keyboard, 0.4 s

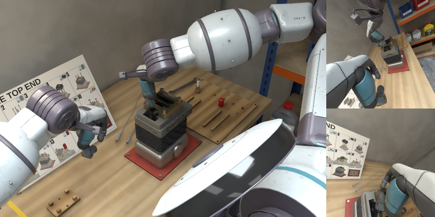R -57 739 914, 0 100 0, -19 0 98, 3, tips 24 41 133, 27 76 135, 8 54 92. L -194 739 717, -1 100 0, -27 0 -96, 12, tips 24 -35 134, 26 -81 136, 9 -54 93. Base. Camera 1786, -1 65 76, 100 1 0

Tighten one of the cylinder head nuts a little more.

R> d8 r10 s7 q8
